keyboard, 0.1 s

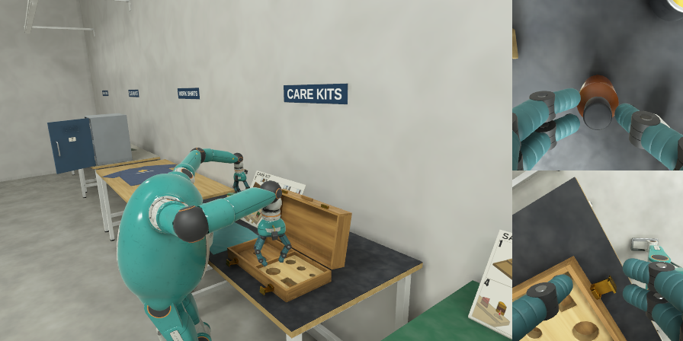R 30 573 1065, 0 100 0, -99 0 -14, 39, tips 0 -29 145, 12 28 147, -12 28 147. L -119 685 2165, 7 99 12, 82 1 -57, 27, tips 0 22 145, 12 -22 147, -12 -22 147. Base. Camera 775, -1 24 97, 100 4 0

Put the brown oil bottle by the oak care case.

L> x9 thumb 0 -1 0 index 0 1 0 middle 0 1 0
